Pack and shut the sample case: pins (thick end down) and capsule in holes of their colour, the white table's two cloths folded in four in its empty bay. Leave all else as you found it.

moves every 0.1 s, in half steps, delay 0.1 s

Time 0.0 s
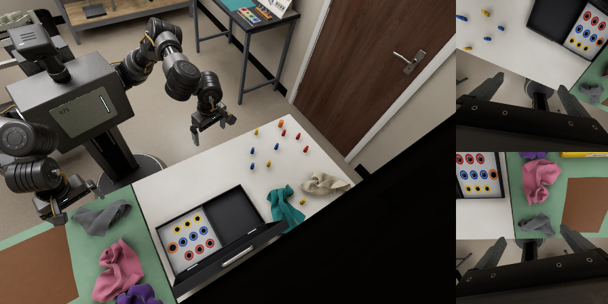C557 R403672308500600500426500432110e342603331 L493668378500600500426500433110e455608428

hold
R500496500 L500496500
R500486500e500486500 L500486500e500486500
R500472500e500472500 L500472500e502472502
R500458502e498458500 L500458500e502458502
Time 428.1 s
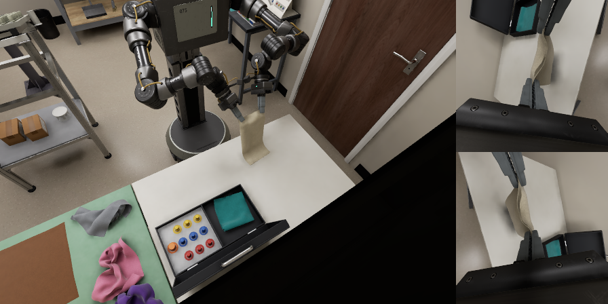C557 R526694420558572461537434435002e433658424 L549694433505572430462566565003e592655517

R495452507522500513500e510396487 L497452508522500513500e498414484
R492454511522500513500e507406493 L495454509522500513500e498418488
R492454513520500513500 L492456513520500513500e495420491
R492456515521500511500e506424503 L490456515521500511500e493424493
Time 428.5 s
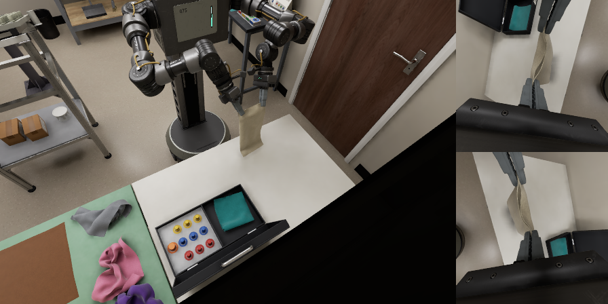C557 R525683422550583474543450425002e435639423 L548683435498582443456550575003e591638515

R492458517521500511500e503426504 L490458517521500511500e492428497
R490458517519498511500e503432506 L490460517519500511500e490430499
R489460519519498511500e505438509 L490462517518500513500e492434503
R489464519519500511500e505440511 L490462517518500513500e490438503
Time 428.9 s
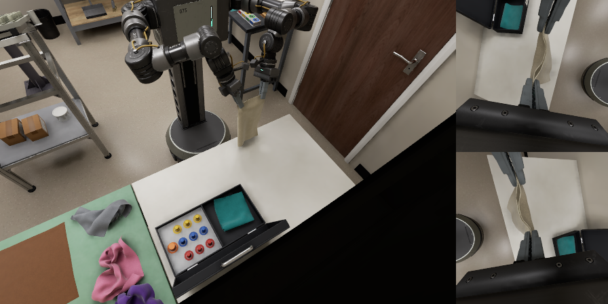C557 R523675425544589486547464419002e436625424 L546675438491589455453536580003e589624515

R492466517519500511500e504442513 L489464519517500510500e488444502
R492466517517500510500e502446512 L490466517517500510500e487448504
R492470513513500508500e502454512 L492472513513500508500e489456505
R495480509509500505500e499468508 L495480509509502505500e492468503
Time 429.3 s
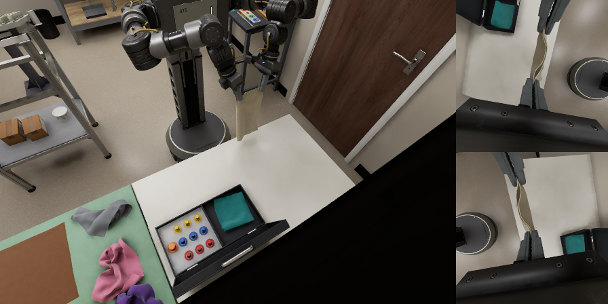C557 R521668429538592496548476416002e437615426 L544668442485592465451524584003e587613515

R497490506e499482504 L497490506506502503500e496482503
R497496504504500501500 L498496502504500503500
hold
hold
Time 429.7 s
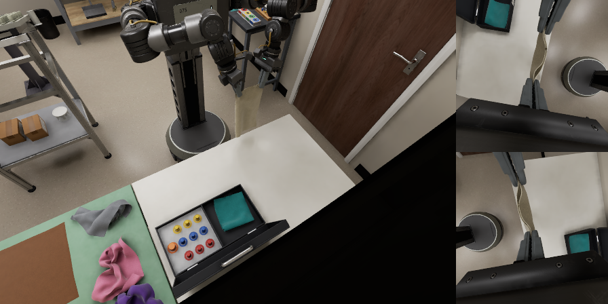C557 R521667429537593499549479415002e436612427 L543667442483593468451520585003e586611516

R500500500
hold
hold
hold
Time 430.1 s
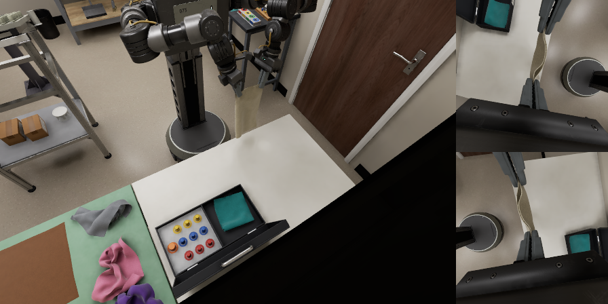C557 R521667429537593499549479415002e436613427 L543667442483593467451521584003e586611516

hold
hold
hold
hold
